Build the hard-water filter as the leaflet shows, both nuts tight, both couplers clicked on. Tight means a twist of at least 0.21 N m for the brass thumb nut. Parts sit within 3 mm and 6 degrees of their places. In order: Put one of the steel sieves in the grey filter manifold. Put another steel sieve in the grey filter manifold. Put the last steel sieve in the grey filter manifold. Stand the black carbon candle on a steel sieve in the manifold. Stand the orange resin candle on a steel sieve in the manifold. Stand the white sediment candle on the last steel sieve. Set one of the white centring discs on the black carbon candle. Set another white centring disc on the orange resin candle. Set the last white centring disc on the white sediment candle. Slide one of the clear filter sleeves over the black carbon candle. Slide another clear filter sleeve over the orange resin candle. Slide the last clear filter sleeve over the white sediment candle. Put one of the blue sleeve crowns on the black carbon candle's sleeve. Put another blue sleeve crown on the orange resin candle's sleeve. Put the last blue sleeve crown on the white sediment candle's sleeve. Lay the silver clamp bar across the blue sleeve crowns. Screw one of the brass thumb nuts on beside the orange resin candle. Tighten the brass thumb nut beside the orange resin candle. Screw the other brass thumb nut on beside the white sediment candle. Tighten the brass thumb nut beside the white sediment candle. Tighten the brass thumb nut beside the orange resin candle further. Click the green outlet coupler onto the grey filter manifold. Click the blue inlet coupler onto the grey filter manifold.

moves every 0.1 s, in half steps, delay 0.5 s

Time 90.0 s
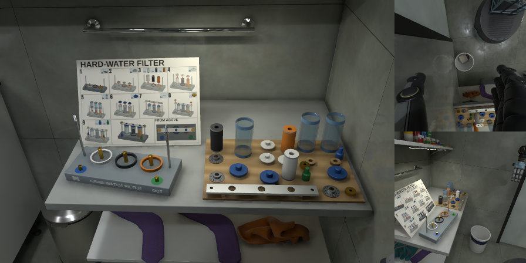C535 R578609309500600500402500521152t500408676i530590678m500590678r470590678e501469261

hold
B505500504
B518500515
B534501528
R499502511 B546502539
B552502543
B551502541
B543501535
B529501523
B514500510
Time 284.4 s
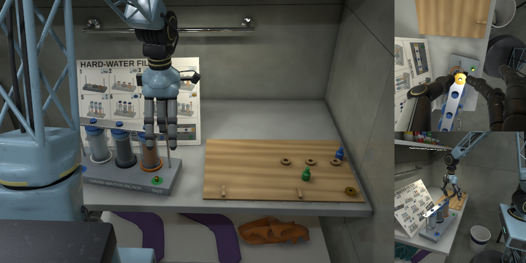C535 R472643465500600500496500400023t500476675i530595676m500522678r470595677e446501379

R500502500500472500500m500501500
R500502500500456500500t500499500m500501500
R502500499500434500500m500501500
R502500499500418500500t500499500m500501500
R500500500500412500500
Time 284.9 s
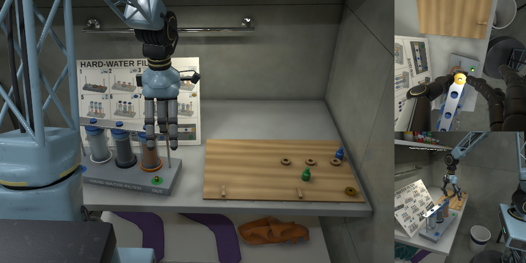C535 R472644464500600500500500400026t500474676i530595676m500523678r470595677e446501379

R500500500500412500500
R500498500500410500500
R502498499500410500500i500507497m500501500r500507496
R500500500500410500500i500513493r500514493e523500497
R500500500500412500500i500516491r500517491
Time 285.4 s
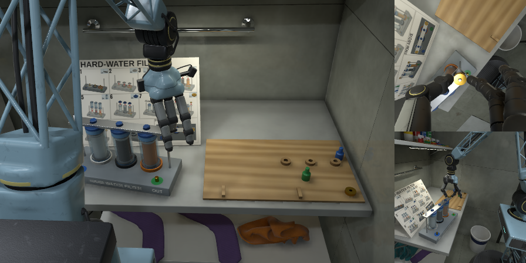C535 R472644464500600500551500414029t500473676i530595676m500525678r470595677e448501379

R501500502500412500500t500499500i500514491r500514491
R500500500500412500500i500513491r500510493
R500500500500410500500r500508493
R500500500500410500500i500508494r500510492
R500500500500412500500i500506495r500509492
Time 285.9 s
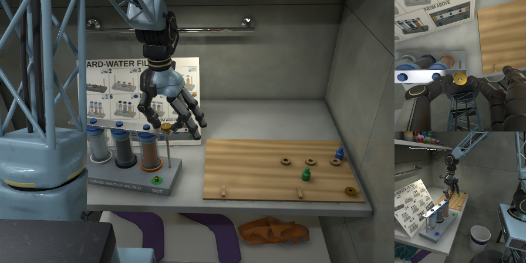C535 R472644465500600500598500479030t500472676i530603672m500526678r470605672e453501378

R500500500500412500500i500505496
R500500500500410500500
R500500500500410500500r500503497
R498500501499412498500
R500500500499412498500r500503497
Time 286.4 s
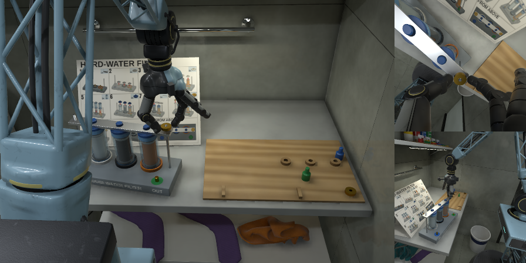C535 R473644465500600501583500556031t500472676i530620661m500526678r470618663e457501377

R500500500498412501500i500500499r500503497
R500500500498410501500r500503497e526504494
R500500500500408500500i500501499r500507494
R500500500500408500500i500503497
R498498501500408500500i500503497r500508493
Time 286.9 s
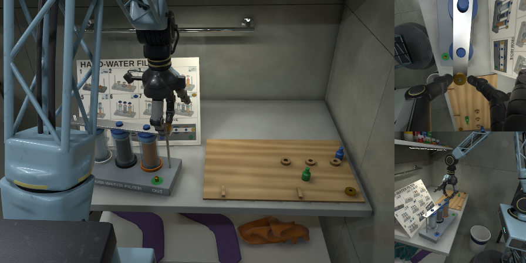C535 R472644465500600500516500599031t500472676i530624657m500526678r470619662e461501376

R500500500500406500500i500505496r500503497
R499500498500406500500i500503497
R499500498500406500500
R500500500500408500500i500504496
R502500499500408500500i500503497
